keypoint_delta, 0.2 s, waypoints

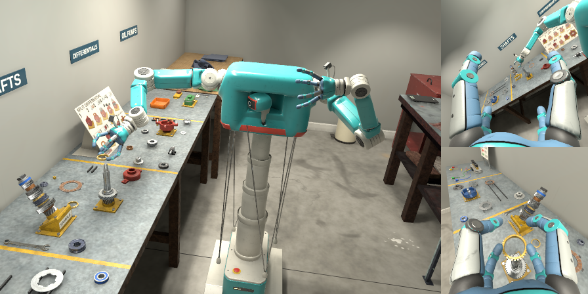R -429 688 1339, -57 45 -69, -34 64 69, 60, tips 0 -34 123, 34 0 123, 0 39 123, -38 0 123. L 317 390 1352, -98 14 12, 11 -12 99, 126, tips 0 73 123, 73 0 123, 0 -73 123, -73 0 123. Base. Camera 957, 3 43 90, 100 -6 0

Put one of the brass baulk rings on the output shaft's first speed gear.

R500500499495511509505492489t500500499i500500500m500461484r538500484 L500501498500499500500500500 B480500501
